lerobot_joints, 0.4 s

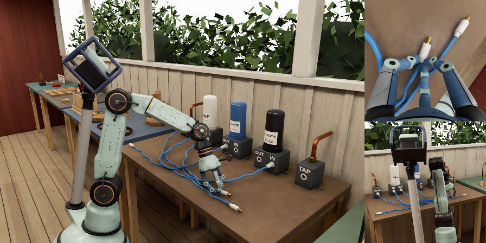R joints 35 -6 114 -19 46 149, 333 -306 16, 1 -45 -89, -98 -16 7, 4, tips 0 -20 146, 4 1 146, -4 0 146. Torso joints 24. Base. Camera -356 -989 607, 58 76 -29, 79 -61 -2
{"j1.pos": 34.7, "j2.pos": -5.7, "j3.pos": 114.3, "j4.pos": -19.3, "j5.pos": 46.0, "j6.pos": 148.8, "grip.pos": 2, "thumb_x.pos": 0.0, "thumb_y.pos": -20.3, "thumb_z.pos": 145.8, "index_x.pos": 4.5, "index_y.pos": 1.5, "index_z.pos": 145.6, "middle_x.pos": -4.3, "middle_y.pos": 0.5, "middle_z.pos": 146.4, "t1.pos": 24.4, "forward.pos": 0.0, "left.pos": 0.0, "turn_left.pos": 0.0}

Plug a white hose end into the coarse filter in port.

{"j1.pos": 35.3, "j2.pos": -7.2, "j3.pos": 112.6, "j4.pos": -17.7, "j5.pos": 48.7, "j6.pos": 145.1, "grip.pos": 37, "thumb_x.pos": 0.0, "thumb_y.pos": 16.8, "thumb_z.pos": 119.4, "index_x.pos": -36.2, "index_y.pos": -20.8, "index_z.pos": 96.5, "middle_x.pos": 38.2, "middle_y.pos": -22.3, "middle_z.pos": 94.0, "t1.pos": 24.4, "forward.pos": 0.1, "left.pos": -0.1, "turn_left.pos": 0.0}
